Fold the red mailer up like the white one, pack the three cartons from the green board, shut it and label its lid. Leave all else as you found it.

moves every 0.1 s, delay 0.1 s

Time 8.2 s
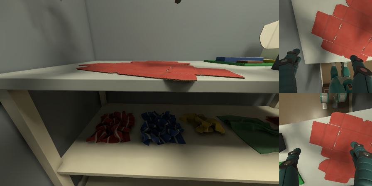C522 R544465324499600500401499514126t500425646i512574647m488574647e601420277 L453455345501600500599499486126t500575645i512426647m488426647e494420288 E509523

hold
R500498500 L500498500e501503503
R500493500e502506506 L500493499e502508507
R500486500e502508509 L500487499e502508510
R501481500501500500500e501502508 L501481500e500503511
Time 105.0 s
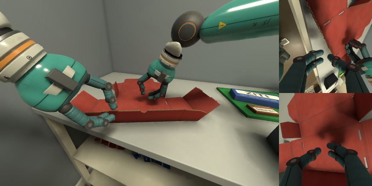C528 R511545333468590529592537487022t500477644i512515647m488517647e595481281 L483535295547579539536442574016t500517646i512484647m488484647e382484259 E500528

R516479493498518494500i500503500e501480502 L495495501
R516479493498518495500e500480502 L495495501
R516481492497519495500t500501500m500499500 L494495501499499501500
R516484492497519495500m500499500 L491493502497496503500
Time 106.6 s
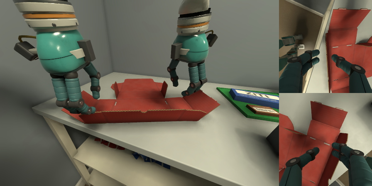C528 R536531316517597518538510408032t500475646i512524647m488524647e597468281 L471530300497598517505483598031t500525645i512477647m488477647e400473276 E500528

R514503487496519498500 L496502504493489509500
R514503487496518498500 L497502504493489509500
R514504487496518498500 L496501504492489508500
R514504487496519499500 L496501504492489508500e517494508
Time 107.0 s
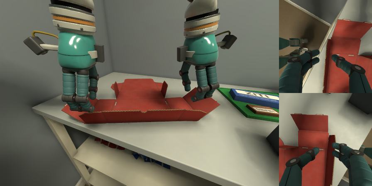C528 R543532310524597507511504401032t500475646i512524647m488524647e599469280 L469531301482598504489494599031t500525645i512477647m488477647e408472281 E500528

R511503490496516499500 L497501503494490507500e514491507
R506501495 L499500502497495504500
hold
R500499500500500500500
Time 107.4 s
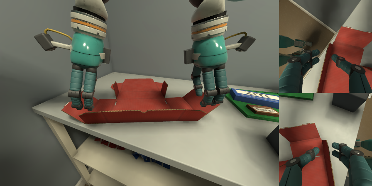C528 R547533307526597498493500400032t500475646i512524647m488524647e601470279 L468531302475597494479500598031t500525645i512477647m488477647e412470282 E500528

hold
R499504498500501500500 L497504500500501500500
R496511494500502500500 L491511500500502500500
R496517492500503500500 L488517500500503500500
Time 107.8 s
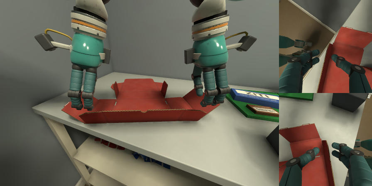C528 R546534306526597498492500400032t500475646i512524647m488524647e600471279 L467532302475597495480500598031t500525645i512477647m488477647e410471282 E500528

R499518495e500506499 L490518500
R503518497 L494518499
R505517499 L495518499
R504515499 L497515499
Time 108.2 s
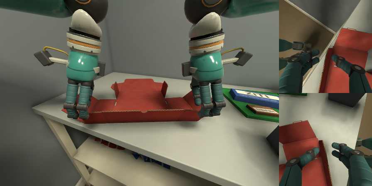C528 R546540304526597498490500401032t500475646i512524647m488524647e601473279 L463539302475597495482500598031t500525645i512477647m488477647e408474280 E500528

R502507500 L499507500
hold
R500500500
L500500500
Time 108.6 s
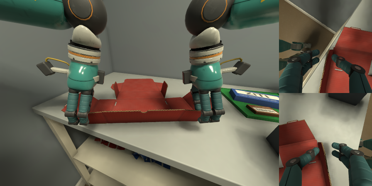C528 R547544304526597497490500401032t500475646i512524647m488524647e601475278 L463543301475597495482500598031t500525645i512477647m488477647e408476280 E500528

hold
hold
R500499501 L500499500
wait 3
Rt500505500i500494500m500494500 Lt500495500i500506500m500506500
hold
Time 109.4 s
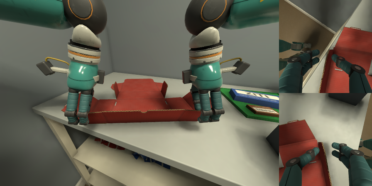C528 R547544304526597497490500401032t500475646i512524647m488524647e601475278 L463543301475597495482500598031t500525645i512477647m488477647e408476280 E500528

Rt500505500i500494500m500494500 Lt500495500i500506500m500506500
Rt500505500i500494500m500494500 Lt500495500i500506499m500506499
Rt500505500i500494500m500494500 Lt500495500i500506500m500506500
Rt500505500i500494500m500494500 Lt500495500i500506500m500506500
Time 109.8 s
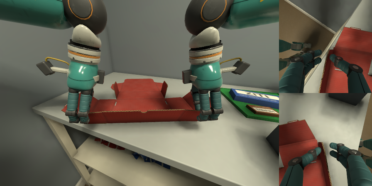C528 R547544304526597497490500401018t500482646i512517647m488517647e601475278 L463543301475597495482500598017t500518645i512484647m488484647e408476280 E500528

Rt500505500i500494500m500494500 Lt500495500i500505500m500505500
Rt500505500i500494500m500494500 Lt500495500i500506500m500506500
Rt500505500i500493500m500494500 Lt500495500i500506500m500506500
Rt500505500i500493500m500494500 Lt500495500i500506500m500505500
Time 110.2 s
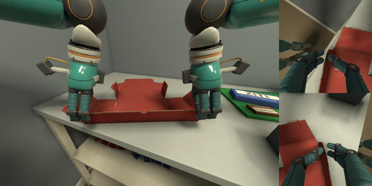C528 R547544304526597497490500401007t500487646i512511647m488511647e601475278 L463543301475597495482500598007t500513646i512489647m488489647e408476280 E500528

Rt500505500i500495499m500495499 Lt500495500m500505500
Rt500505498i500495498m500495498 Lt500495498i500504498m500505498
Rt500517491i500487493m500486493 Lt500483491i500513493m500515492
Rt500528481i500479487m500477486 Lt500473482i500521488m500524486
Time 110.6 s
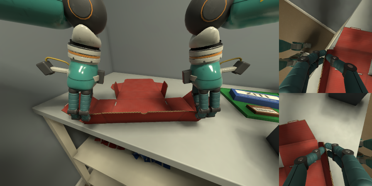C528 R547544304526597497490500401000t500490646i512505647m488507647e601475278 L463543301475597495482500598000t500509646i512495646m488492648e408476280 E500528

Rt500529480i500478486m500475485 Lt500470479i500521487m500527484
Rt500523486i500485493m500479489 Li500520488
Rt500520488i500487494m500481490 Lt500472481m500527484
hold
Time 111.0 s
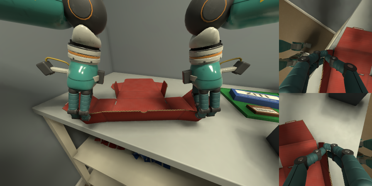C528 R547544304526597497490500401000t500493644i512502645m488506646e601475278 L462543301474597495482500598000t500506644i512498645m488494646e408476280 E500528

Rm500480489
L500500500
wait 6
R500498505500492500500 L500498505500508500500
R500496509500484500500 L499496510500516500500
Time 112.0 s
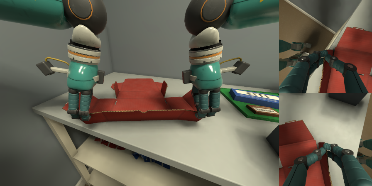C528 R547544304526597498491500400000t500493644i512502645m488506646e601475278 L462543302474597495484500599000t500507644i512498645m488494646e408476280 E500528

R500495511500481500500 L500496512500519499500
R499496511500481500500 L500496512501520499500
R498497512500481501500t500522487i500485493m500479488 L501497511501520499500
R497498512500480501500t500525485i500482491m500478487 L501497512500520499500
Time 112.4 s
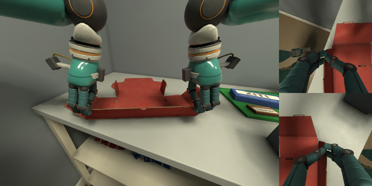C528 R547542309526596505519500402000t500493644i512504645m488505646e600473279 L462541307474596503512500599000t500507644i512497645m488495646e408474280 E500528

R497498511500480501500t500527482i500478488m500476485 L503498512500519499500
R496498511501480501500t500529481i500476487 L504499512500519499500
R495499511501480501500i500474486 L505500511500520498500
R493500511500480501500i500473485 L505500511500520498500
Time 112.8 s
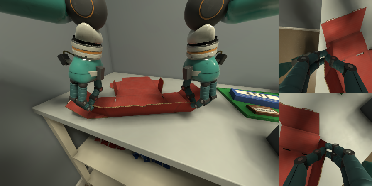C528 R546542315524596512545500411000t500493644i512507647m488503646e600472279 L463541312475596510539501592000t500506644i512497645m488494647e408472281 E500528

R492501510500479502500 L506501511500520498500t500473482m500527482
R490501509500478502500i500470483m500479487 L507503511500520498500
R489501508500478502500 L507505508499520498500i500521490m500528482
R487501506500478502500t500528481i500465480m500481487 L507506505499520497500
